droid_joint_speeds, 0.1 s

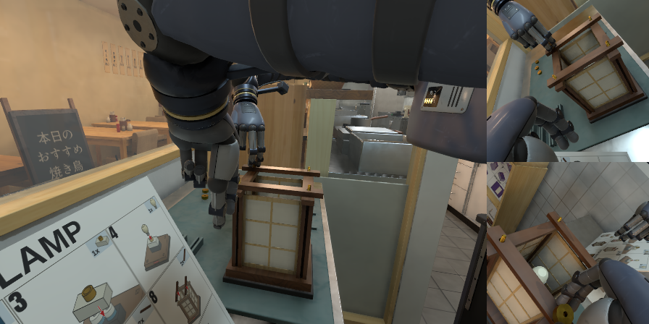R joints 97 38 -105 97 124 -54 -55, 485 -70 238, 0 -1 -100, -17 98 -1, 17, tips 15 31 125, 24 62 125, 6 64 125, -10 42 56, -22 42 51. L joints 72 55 -69 90 111 -76 -60, 521 229 244, 0 0 -100, 0 100 0, 20, tips 15 -29 124, 24 -65 125, 6 -64 125, -10 -40 66, -21 -39 60. Torso joints 765. Base. Camera 482 520 380, 4 -97 -24, -100 -5 2

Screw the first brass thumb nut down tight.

[0.80, -0.01, -1.03, 0.61, -0.78, 1.21, 2.13, 0.97, 0.000, 0.000, 0.000, 0.000, 0.000, 0.000, 0.000, 0.000, 0.000, 0.000, 0.000, 0.000, 0.000, 0.000, 0.000, -0.01, 0.00, 0.00, -0.01, 0.00, 0.01, -0.02, 0.79, 0.000, 0.000, 0.000, 0.000, 0.000, 0.000, 0.000, 0.000, 0.000, 0.000, 0.000, 0.000, 0.000, 0.000, 0.000, 0.006, 0.000, 0.000, 0.00]
